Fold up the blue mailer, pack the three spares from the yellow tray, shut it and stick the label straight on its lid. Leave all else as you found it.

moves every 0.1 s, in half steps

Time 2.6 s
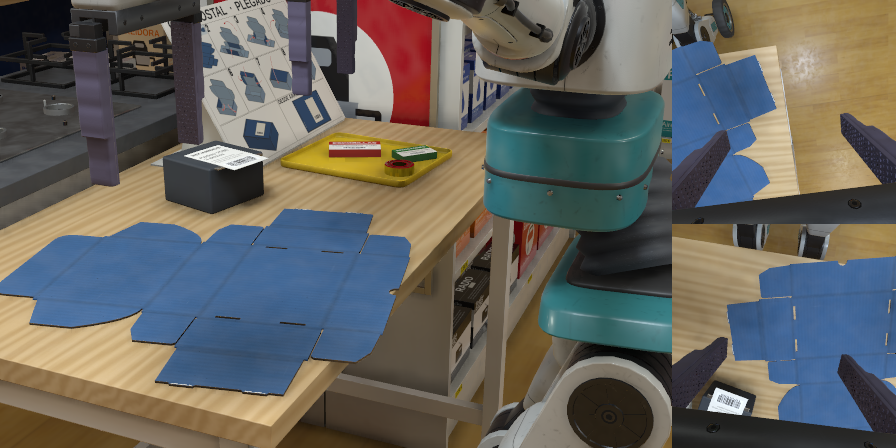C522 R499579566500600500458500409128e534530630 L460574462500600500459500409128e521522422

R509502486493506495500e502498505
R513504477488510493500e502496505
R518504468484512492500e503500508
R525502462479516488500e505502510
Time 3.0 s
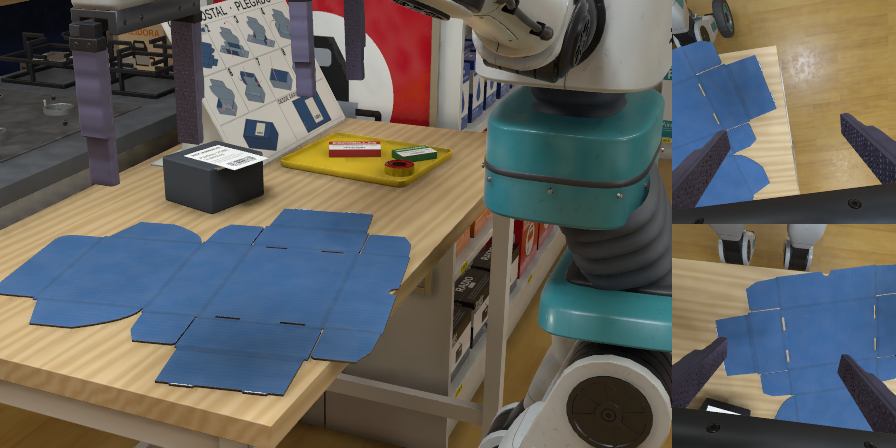C522 R502580561504600491452494412128e534529631 L460574462500600500459500409128e521522422

R528498455477520483500e507498511
R531494446474526479500e507498511
R534486438469530475500e509500516
R535478434466534470500e510500519
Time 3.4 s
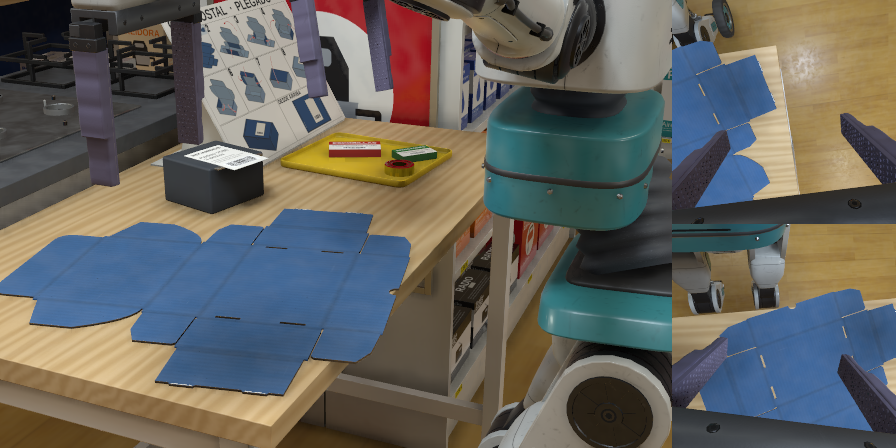C522 R509579549516594469435486425128e536529634 L460574462500600500459500409128e521522422

R534468432465540463500e510500519
R531456428462546458500e513500522
R523442427463552452500e513502522
R510430429461556445500e513504522
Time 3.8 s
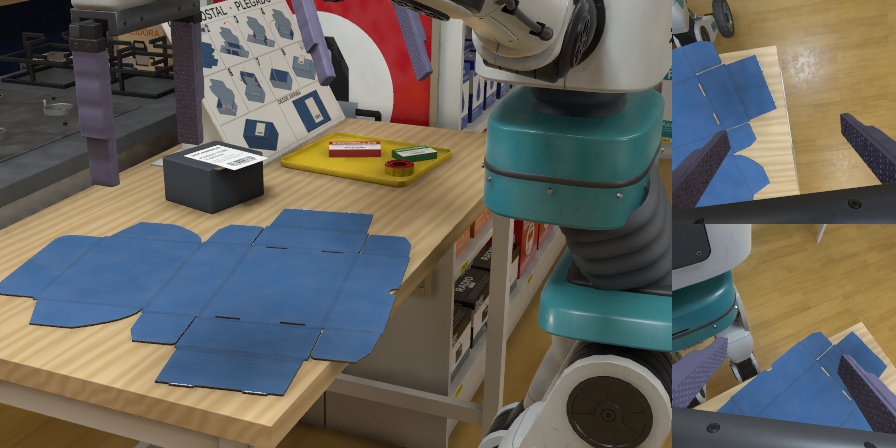C522 R516569534526574439410495456128e538529638 L460574462500600500459500409128e521522422

R494420436459560438500e516502525
R476412446460562429500e518502526
R452410458461566423500e517502523
R429412473461568417500e518504526
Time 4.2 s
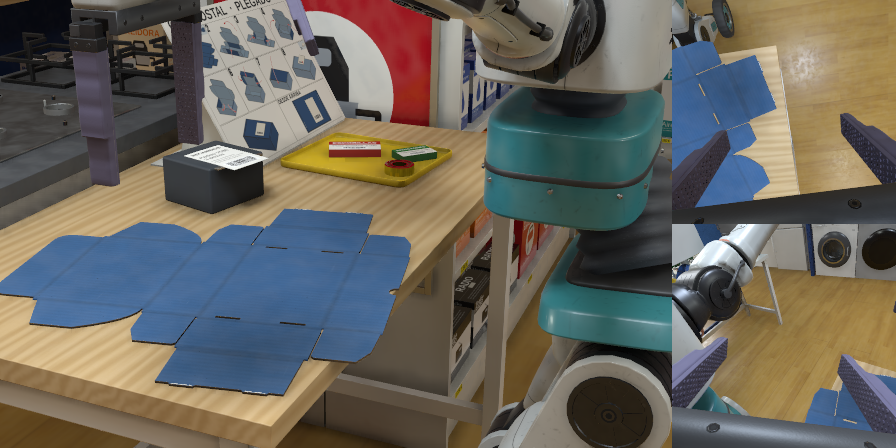C522 R511550521519539410408539497128e541528643 L460574462500600500459500409128e521522422

R408418493460570412500e520504527
R387434517461570406500e522504527
R371454541458572401500e521504525
R362478566457574398500e524504528
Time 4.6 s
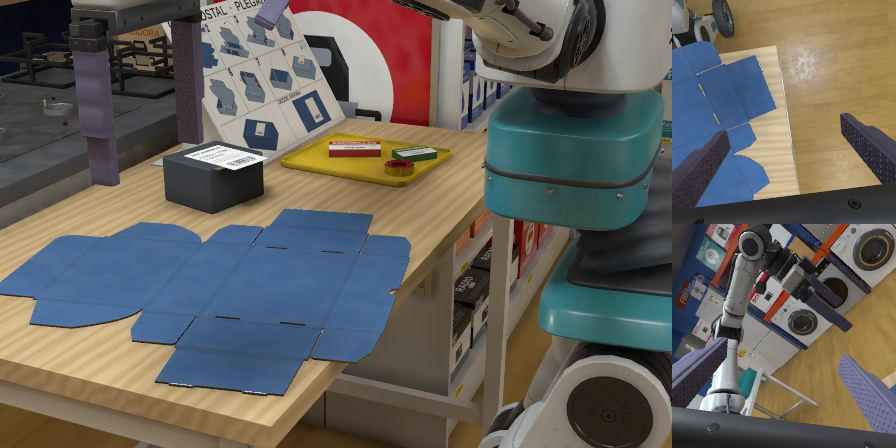C522 R487536524483509402464592514128e546528648 L460574462500600500459500409128e521522422

R360506588455574398500e524504526
R367530610453576399500
R385550623455576404500
R412562631458572412500
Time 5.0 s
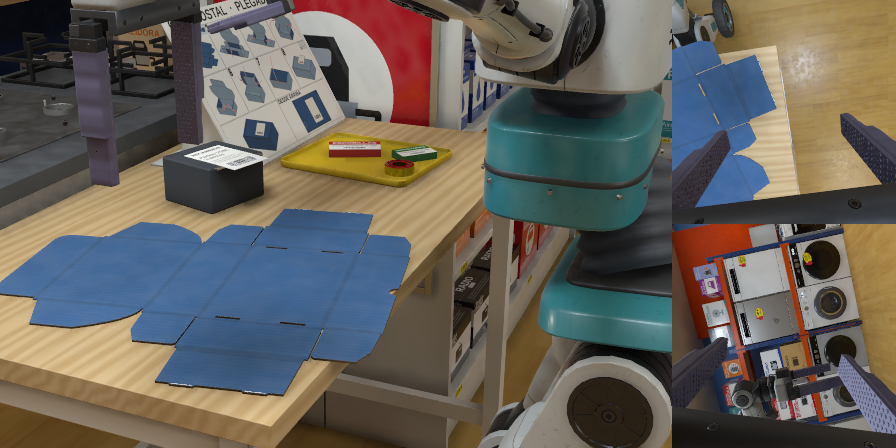C522 R458541547437510423540589479128e551528654 L460574462500600500459500409128e521522422

R440574631460570419500
R466586630461570421500e522508521
R493600626464570425500e520512520
R521606619468568426500
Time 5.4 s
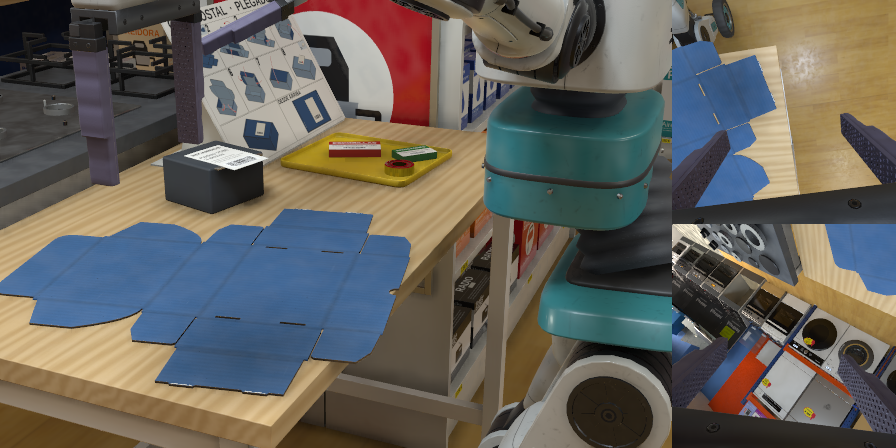C522 R449560576418538457557543430128e557529659 L460574462500600500459500409128e521522422

R547604608471564429500
R567600596474562433500
R584592583479558437500
R595582572485554439500
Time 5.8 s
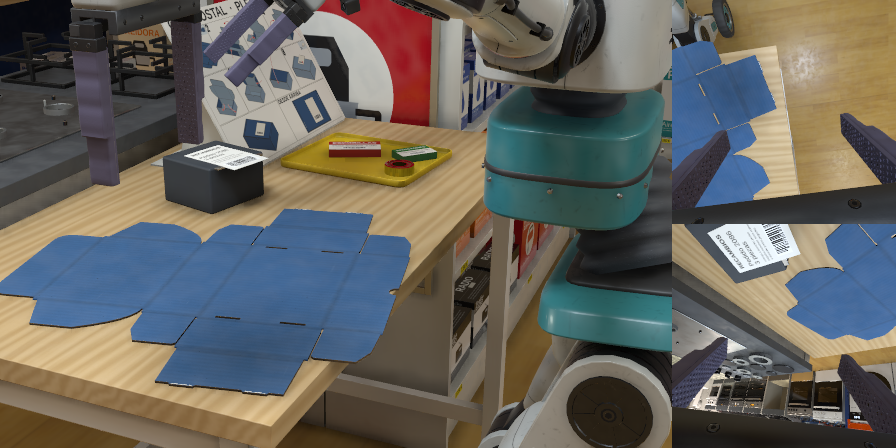C522 R463583598433572482528501404128e562530662 L460574462500600500459500409128e521522422

R603570560488550442500
R606556548490546447500
R604544541493542450500
R601534534498536454500e509502505
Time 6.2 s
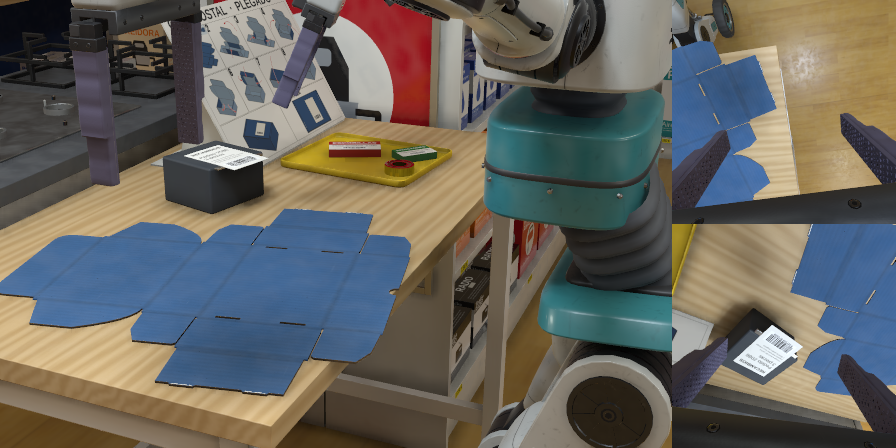C522 R486596609463593494489489401128e566529665 L460574462500600500459500409128e521522422

R595526527500530460500e507506505
R584518521500526466500
R571510516501522470500
R559504514501516475500
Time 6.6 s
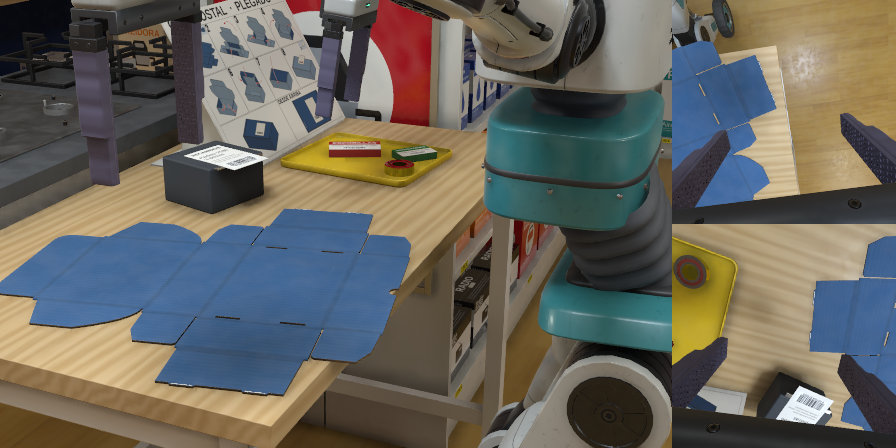C522 R504600614486599498468494405128e569530666 L460574462500600500459500409128e521522422

R547502511501512481500
R534500506501510485500
R520500503502506490500
hold
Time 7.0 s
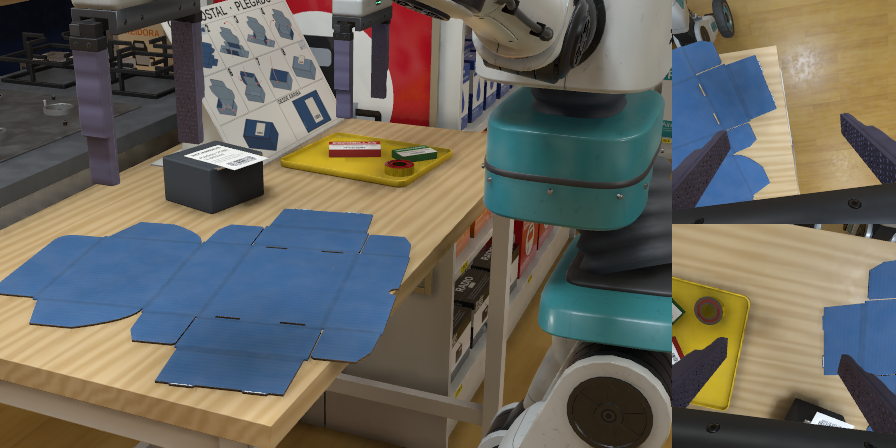C522 R514601616500600500459500409128e569529666 L460574462500600500459500409128e521522422

hold
R500500500
hold
L500504500502498501500
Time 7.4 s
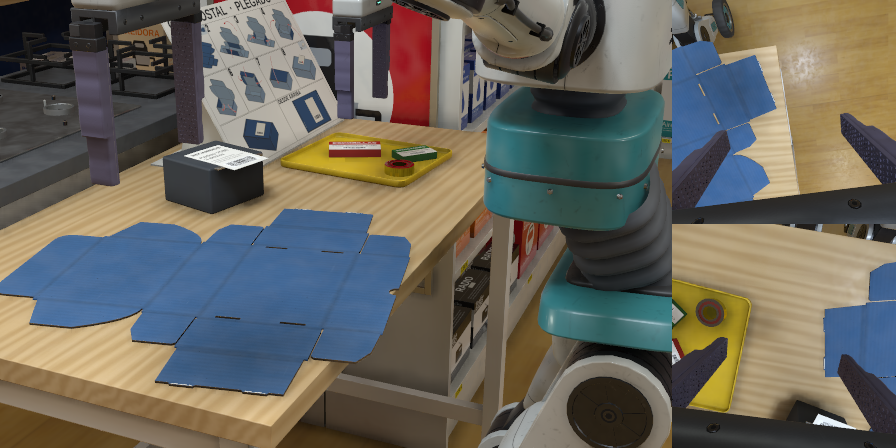C522 R514601616500600500459500409128e569529666 L460574462500600500459500409128e521522422

L502510501504496500500
L503518503505494498500
L504524506508492497500
L503528508510490495500e502528490
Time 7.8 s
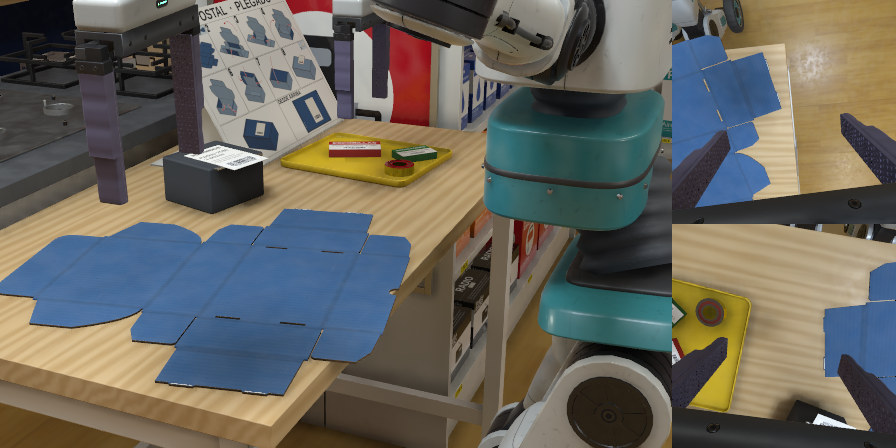C522 R514601616500600500459500409128e569529666 L460578463502600506464506407128e521527421

L506534513512488496500
L507540522513488494500
L505544532515490493500e491544495
L505546543516490491500e487558495
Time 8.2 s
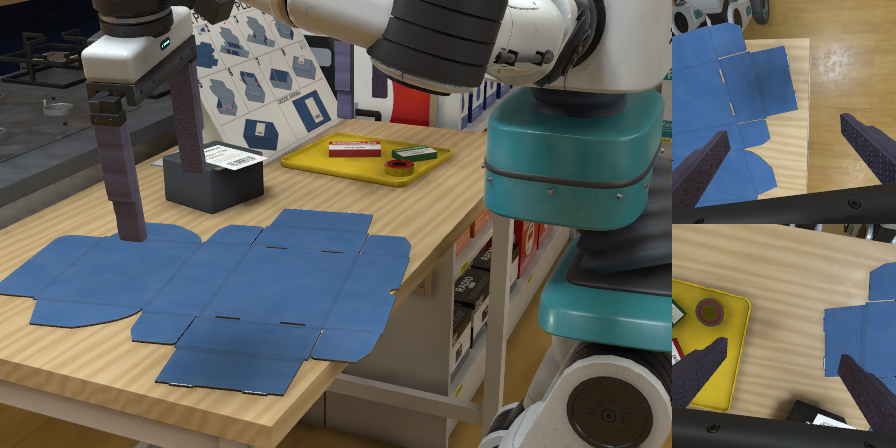C522 R514601616500600500459500409128e569529666 L461587469505598517473518405128e521535419

L507546554516490491500e481560499
L509544567516494491500e472554507
L509542578515496489500e467558513
L509538589515498489500e460554521
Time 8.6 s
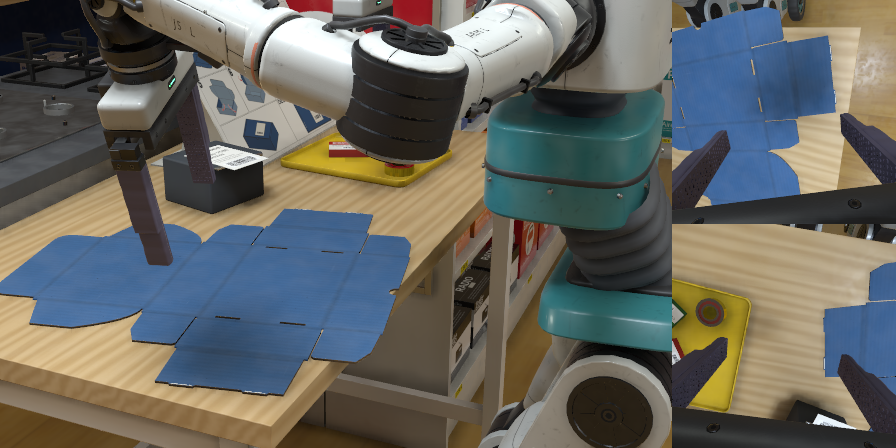C522 R514601616500600500459500409128e569529666 L463597485512595529479531407128e515548421

L512530599512502490500e455546528
L515522606509504493500e450534537
L519514610507506494500e444526545
L526510608504508495500e446516548
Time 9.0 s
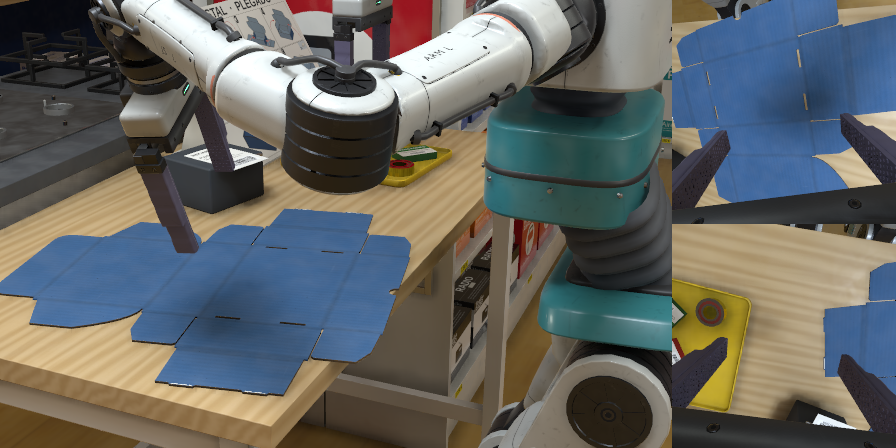C522 R514601616500600500459500409128e569529666 L467602508519592534478538410128e504557429

L530504603501510496500e443502555
L530500597498512499500e443492560
L531496589493512502500e448484557
L533496577492512505500e455474558
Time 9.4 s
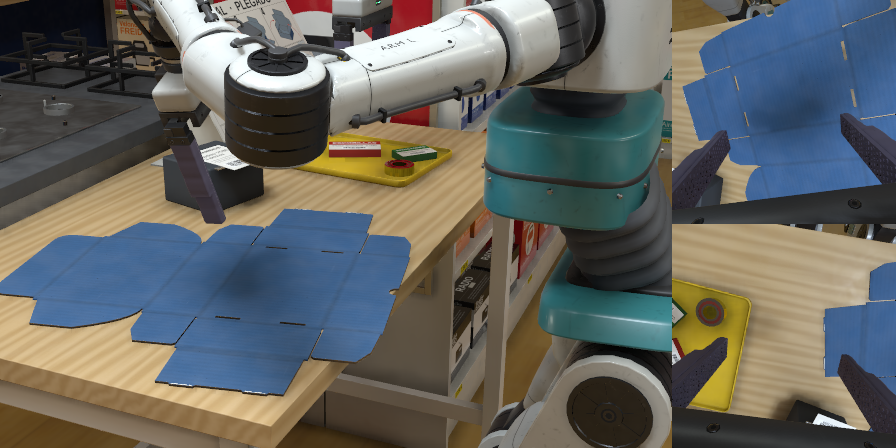C522 R514601616500600500459500409128e569529666 L473601529522594528470534411128e491556442

Re501506503 L533496566488510508500e459466557
L528498556488508510500e464460557
Re500504500 L522498543486508510500e471456553
L518496532487506512500e478450552
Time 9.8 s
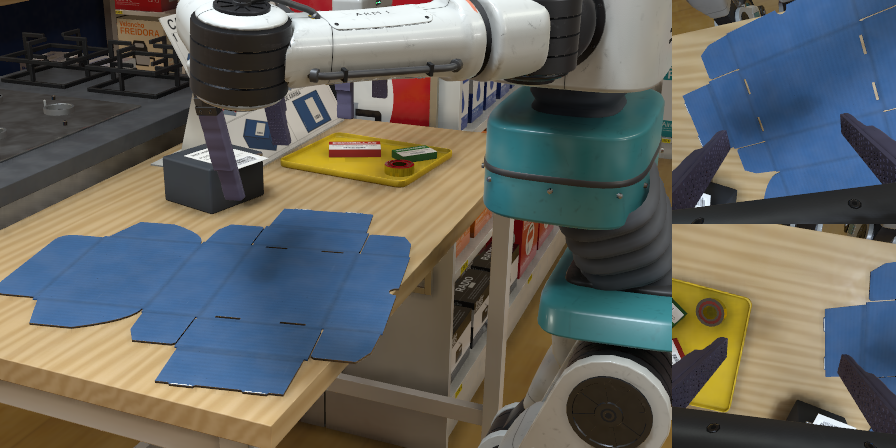C522 R514601616500600500459500409128e569530667 L479601540516597516462521410128e482547455

R500500500 L515498523486504514500e484452541
L510498514486502514500e489454541
L505498510487502512500e493454536
L502500507489502511500e497460531
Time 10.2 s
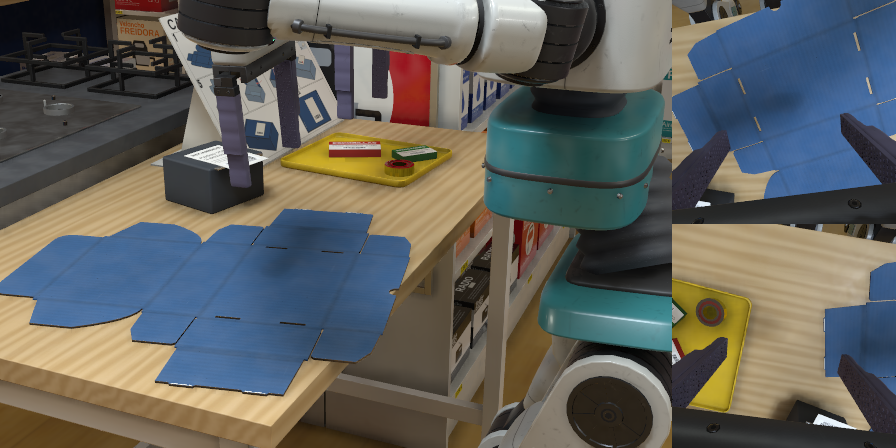C522 R514601616500600500459500409128e569530667 L481601544506600505459507409128e480537464

L499498502492500510500
L498500499493500508500e500476517
L498500499493500506500
hold
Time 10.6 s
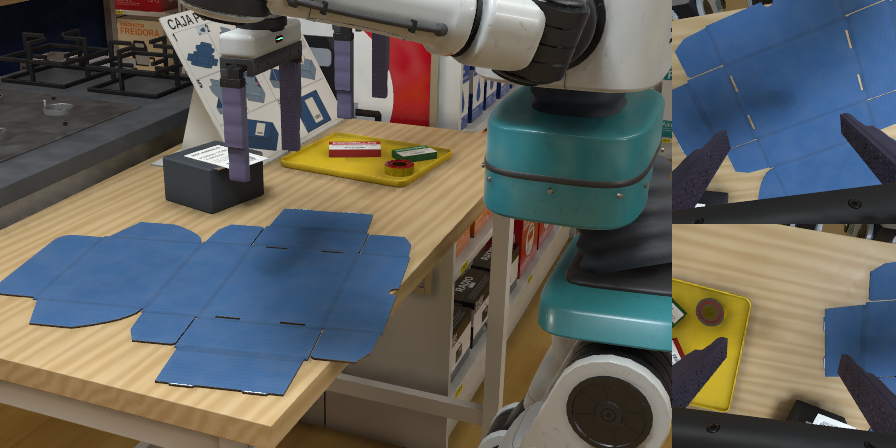C522 R514601616500600500459500409128e569530667 L481601544500600500459500409128e479531468

L500500500499500502500
hold
hold
hold
B493500496
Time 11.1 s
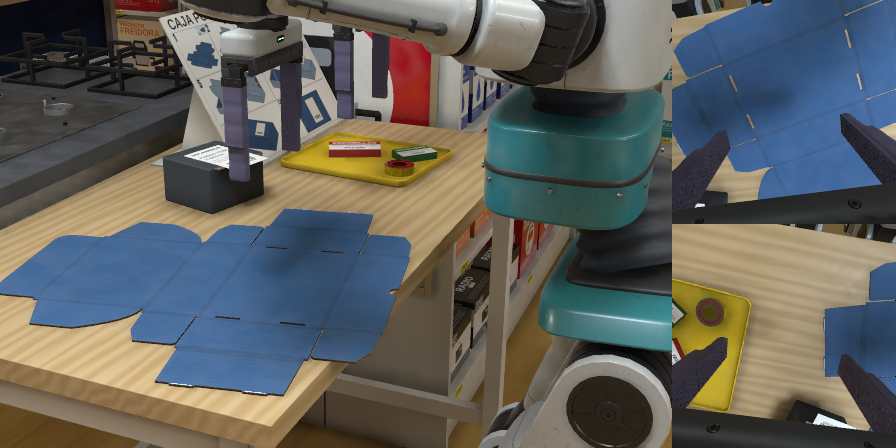C522 R514601616500600500459500409128e569530667 L481601544500600500459500409128e479531469

B481500488
B466501479
B454501472
B446501468
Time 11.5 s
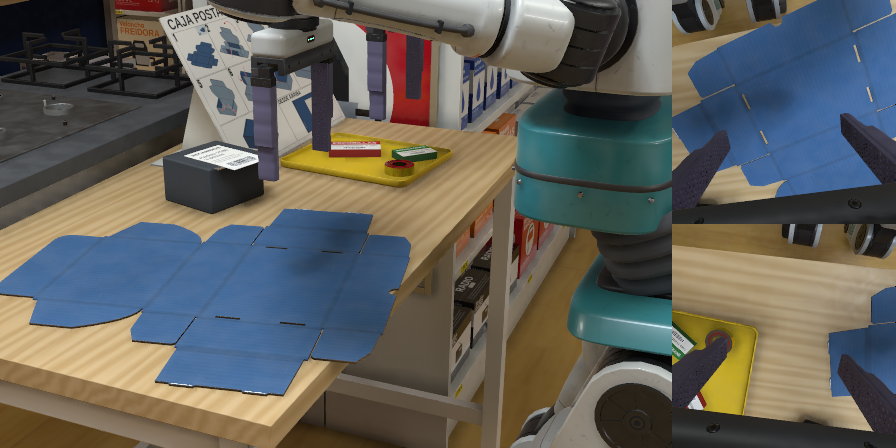C522 R530601615500600500454500411128e589530662 L493601544500600500453500412128e487531469

R502498501 B443502465
B443502465
L500500500 B446502467
B454501472
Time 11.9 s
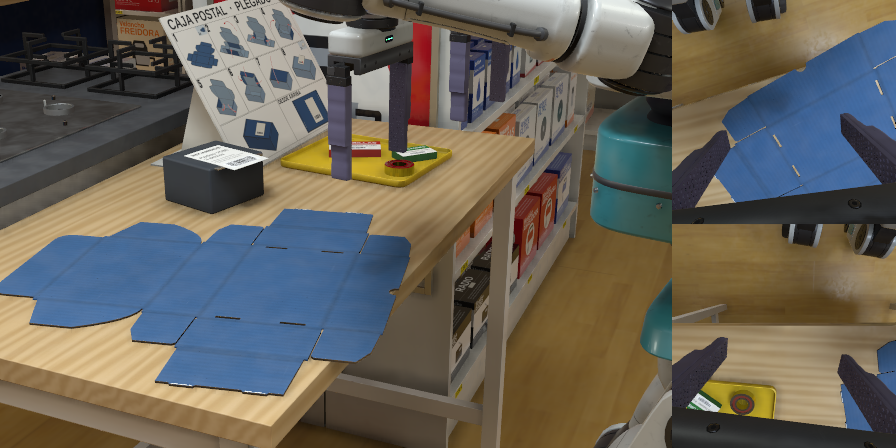C522 R561600609500600500444500417128e624530649 L517601543500600500444500417128e503531469

B465501478
B479501486
R496502500 L496502500 B493500496
B506500509
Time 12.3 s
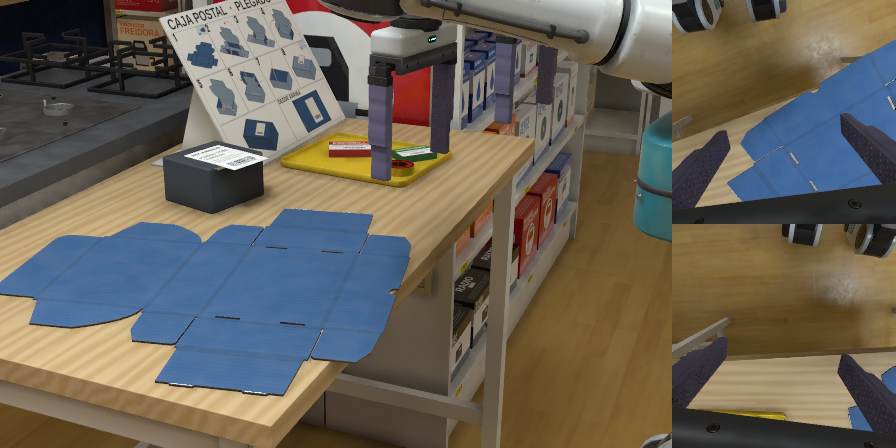C522 R575600605500600500441500420128e639530643 L527600541499600500440500420128e510531468

L497502501 B516500525
L498502499 B524501540
R496502499 B531501552
L499500497 B536502561
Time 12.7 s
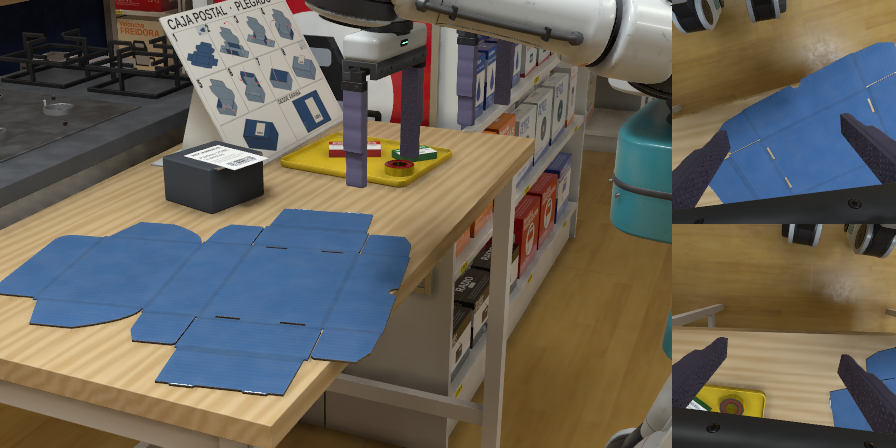C522 R556600604500600500450500413128e616530648 L516600534500600500450500413128e507531460

B539502567
B540503568
B538503564
B534502557
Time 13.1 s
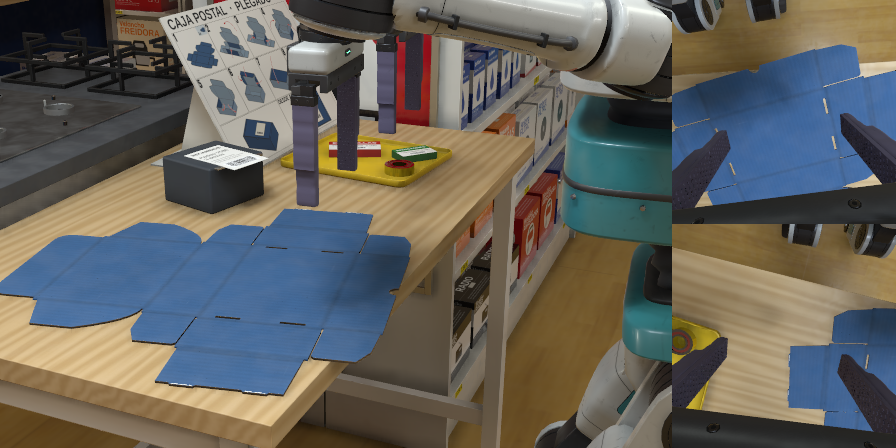C522 R523601595500600500469500405128e573530651 L499601519500600500469500405128e506531444

B527501547
B519501534
L502500501 B510500518
R504498501
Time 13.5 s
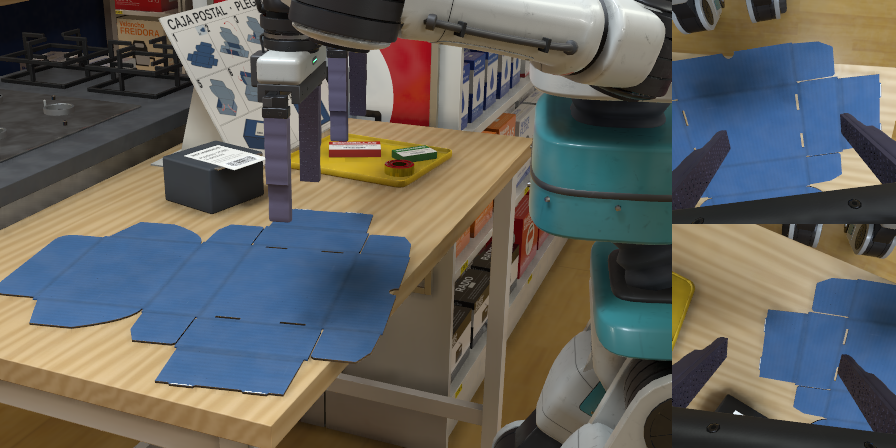C522 R507601588501600500480500402128e551530649 L491601510500600500479500402128e506531436

L501498503
hold
hold
hold
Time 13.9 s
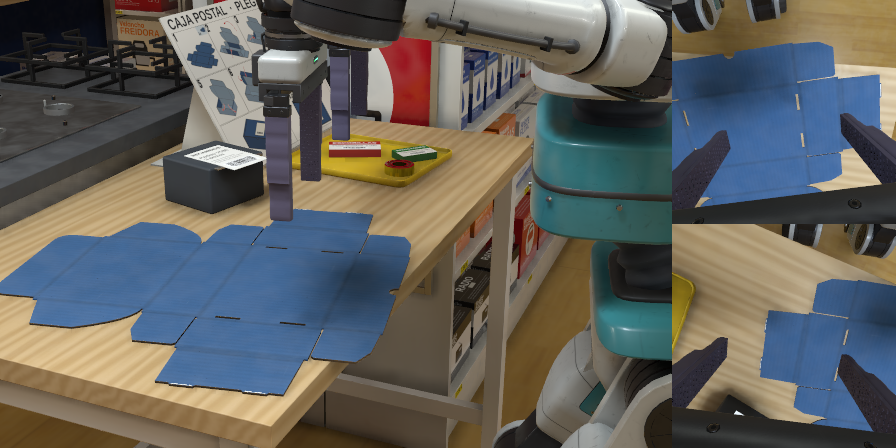C522 R508601589500600500479500402128e552530650 L491601510500600500479500402128e506531437

hold
hold
R507516494500500500460 L493520508500500500482
R515532489500500500460 L487544518
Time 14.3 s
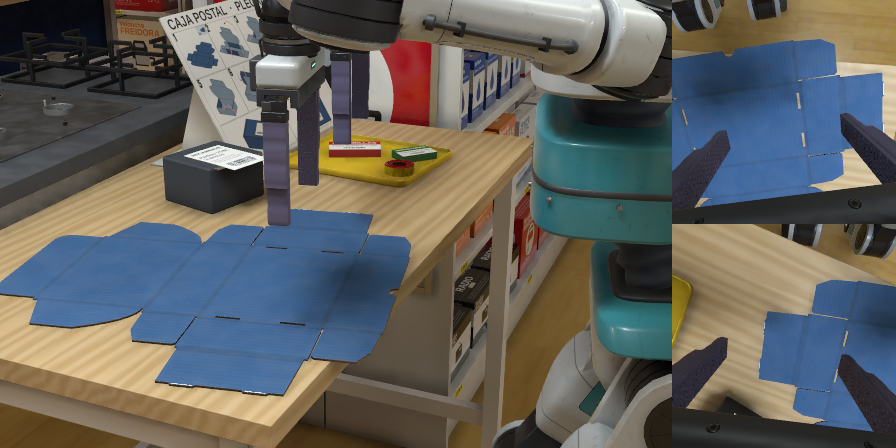C522 R509603588500600500479500402128e551531650 L490604511500600500479500402128e506532437

R521546484500500500460 L482562525
R523552483 L478568530
R526554482500500500460 L477572532
R526554482500500500460 L478574530e484532532
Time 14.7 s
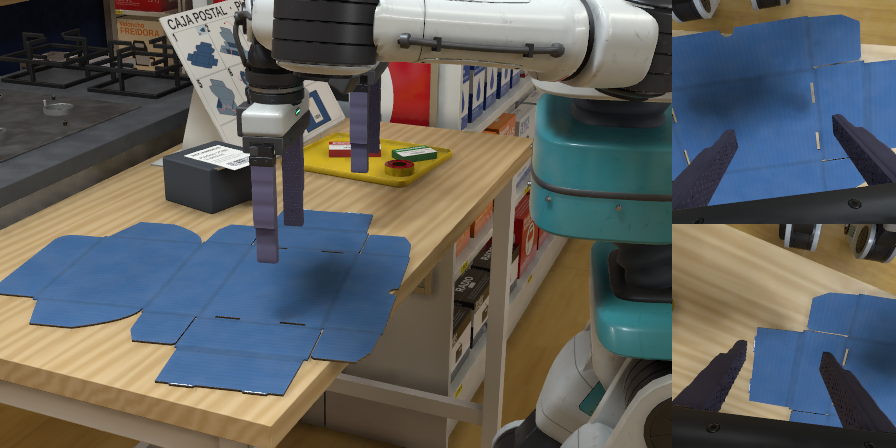C522 R514614584500600501479501402074e550535649 L486619518501600499479500402110e501539445

R527556480500500500460 L482576525e487530529
R525556479498500499460 L487576517
R524554481498500499460e486520491 L493564508
R524552481499500502475 L497550503
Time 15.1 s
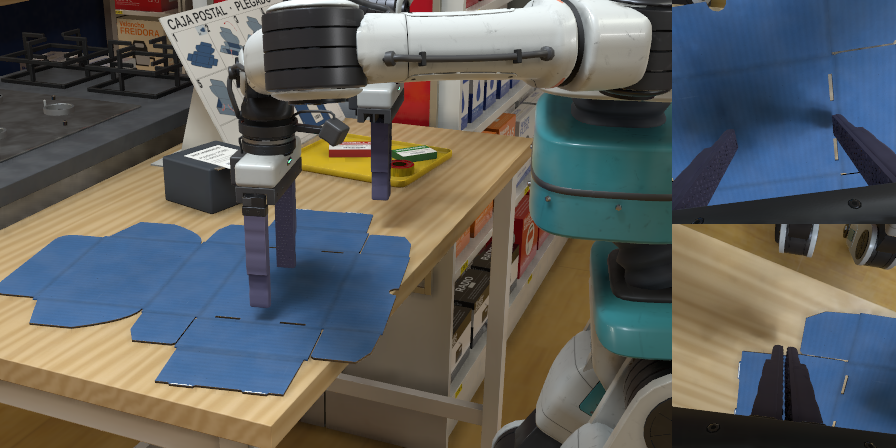C522 R520627580500600500479500402000e547540648 L483634521500600500479500402110e499546451

R523544485 L500534500
R517532489 L500522500
R507516494 L500518500
L501524498
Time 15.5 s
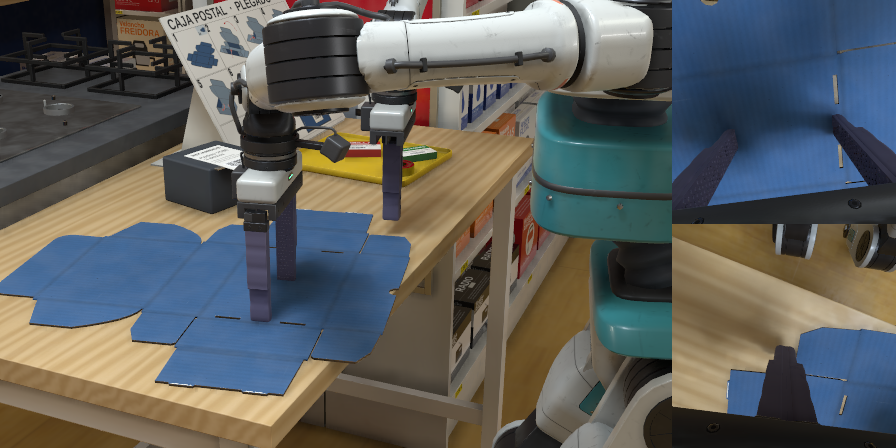C522 R523633578499600500479500402000e545544646 L483638521500600500479500402110e498548451

L501526498
hold
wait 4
R496500500
hold
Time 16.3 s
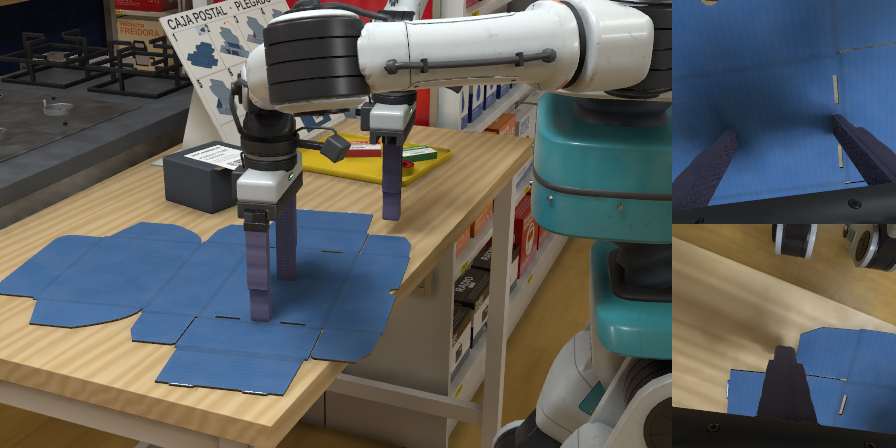C522 R523632578499600500479500402000e545544646 L483638521500600500479500402110e498549451

hold
R497502501
R497504501
R497518497
R496532494
